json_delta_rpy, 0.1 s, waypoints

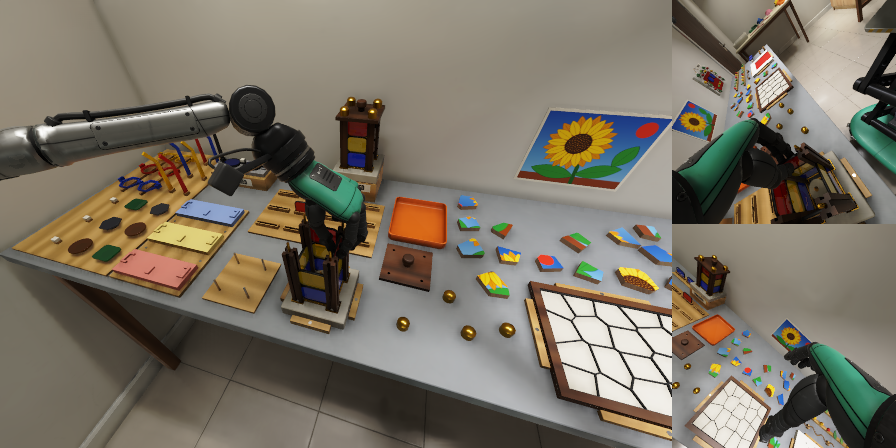R 408 -364 418, 1 0 -100, 100 -1 1, 96, tips 15 -12 123, 21 106 124, 4 106 125, -13 107 122, -28 104 102. L 441 62 149, 0 -1 -100, 12 99 -1, 1, tips 15 -39 124, 24 -54 125, 6 -55 125, -10 -42 58, -22 -41 53. Base. Head 9 33. Camera 161 13 461, 72 13 -68, 15 -99 -3

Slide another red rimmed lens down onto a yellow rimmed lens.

{"right": {"position": {"x": 0.6, "y": 0.5, "z": -1.0}, "rotation": {"roll": -0.1, "pitch": 0.4, "yaw": 0.5}}, "left": {"position": {"x": 0.5, "y": 0.6, "z": -0.8}, "rotation": {"roll": 0.6, "pitch": 0.0, "yaw": -0.4}, "grip": 0.02, "thumb": {"thumb_x": 0.0, "thumb_y": 0.8, "thumb_z": 0.0}, "index": {"index_x": 0.0, "index_y": -1.0, "index_z": 0.0}, "middle": {"middle_x": 0.0, "middle_y": -1.0, "middle_z": 0.0}, "ring": {"ring_x": 0.0, "ring_y": -0.1, "ring_z": -1.2}, "little": {"little_x": 0.0, "little_y": -1.0, "little_z": -0.1}}, "base": {"forward": 0.5, "left": 0.6, "turn_left": 0.0}}
